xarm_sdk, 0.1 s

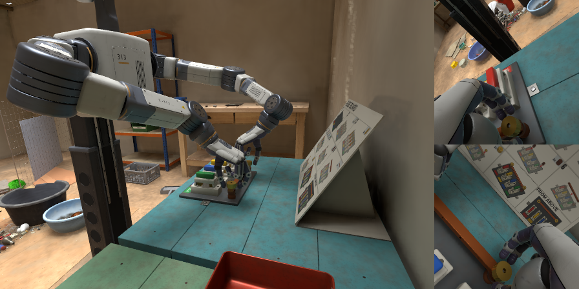R 516 -87 856, 0 0 -100, 95 30 0, 32, tips 15 23 125, 23 71 125, 6 70 125, -10 40 66, -21 39 60. L 511 113 856, 1 0 -100, 98 18 0, 32, tips 15 -23 125, 24 -70 126, 6 -70 125, -10 -40 66, -21 -39 60. Base. Camera 734 -684 1138, -38 89 -25, 92 38 -5
right.set_servo_cartesian([515.6, -86.6, 856.1, -180.0, -0.1, 107.6])
right.set_gripper_position(286)
right.move_thumb(14.8, 23.2, 124.7)
right.move_index(23.3, 70.7, 124.9)
right.move_middle(6.1, 70.2, 125.3)
right.move_ring(-9.8, 40.3, 66.0)
right.move_little(-21.3, 39.4, 59.5)
left.set_servo_cartesian([510.6, 112.8, 856.1, 179.7, 0.3, 100.4])
left.set_gripper_position(286)
left.move_thumb(15.3, -22.9, 124.9)
left.move_index(24.1, -70.3, 125.6)
left.move_middle(6.4, -70.1, 125.4)
left.move_ring(-10.0, -40.4, 66.1)
left.move_little(-21.3, -39.0, 59.8)
base.move(0.0, 0.0, 0.0)

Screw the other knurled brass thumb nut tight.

right.set_servo_cartesian([515.4, -86.3, 855.9, -179.9, -0.1, 107.6])
right.set_gripper_position(228)
right.move_thumb(14.8, 29.2, 124.7)
right.move_index(23.3, 67.7, 125.9)
right.move_middle(6.1, 65.2, 125.3)
right.move_little(-21.1, 39.4, 59.7)
left.set_servo_cartesian([510.7, 112.7, 856.1, 179.7, 0.3, 100.4])
left.set_gripper_position(214)
left.move_thumb(15.3, -29.9, 124.9)
left.move_index(24.1, -64.3, 125.6)
left.move_middle(6.4, -65.1, 125.5)
left.move_ring(-10.0, -40.5, 66.2)
left.move_little(-21.0, -38.9, 60.0)
base.move(0.0, -0.1, 0.0)
